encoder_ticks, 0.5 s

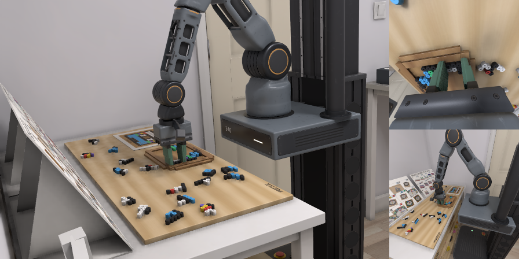R joints -5 29 129 0 22 -86, 399 28 816, 0 0 -100, 100 1 0, 29. Torso joints 485. Base. Camera 832 1145 1208, -40 -88 -25, -90 43 -8
1994,2381,3519,2045,2295,1073,29,485,0,0,2048

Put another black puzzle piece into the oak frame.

1994,2380,3519,2045,2295,1073,44,485,0,0,2048
